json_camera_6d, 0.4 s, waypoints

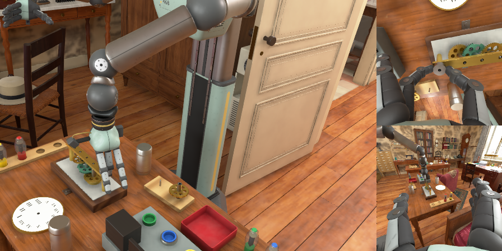R -577 -380 1332, 34 58 -74, -92 3 -39, 126, tips 0 -75 145, 23 74 147, 0 74 147, -23 74 147. L -238 122 1049, -10 84 53, -50 -50 70, 20, tips 0 20 144, 23 -96 135, 0 -17 146, -23 -96 135. Base. Camera 791, 10 -85 -52
{"right": {"position": [-0.577, -0.380, 1.332], "rotation": [0.204, -0.813, -0.545, -0.918, 0.034, -0.394], "gripper": 0.126, "thumb": [0.000, -0.075, 0.145], "index": [0.023, 0.074, 0.147], "middle": [0.000, 0.074, 0.147], "ring": [-0.023, 0.074, 0.147]}, "left": {"position": [-0.238, 0.122, 1.049], "rotation": [-0.860, 0.192, -0.473, -0.500, -0.503, 0.705], "gripper": 0.020, "thumb": [0.000, 0.020, 0.144], "index": [0.023, -0.096, 0.135], "middle": [0.000, -0.017, 0.146], "ring": [-0.023, -0.096, 0.135]}, "base": [0.000, 0.000, 0.000]}

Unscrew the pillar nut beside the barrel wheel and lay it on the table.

{"right": {"position": [-0.577, -0.380, 1.331], "rotation": [0.205, -0.813, -0.545, -0.918, 0.033, -0.395], "gripper": 0.126, "thumb": [0.000, -0.075, 0.145], "index": [0.023, 0.074, 0.147], "middle": [0.000, 0.074, 0.147], "ring": [-0.023, 0.074, 0.147]}, "left": {"position": [-0.239, 0.121, 1.047], "rotation": [-0.487, 0.419, -0.766, -0.867, -0.336, 0.368], "gripper": 0.006, "thumb": [0.000, -0.007, 0.130], "index": [0.023, -0.089, 0.140], "middle": [0.000, 0.022, 0.122], "ring": [-0.023, -0.089, 0.140]}, "base": [0.000, 0.000, 0.000]}
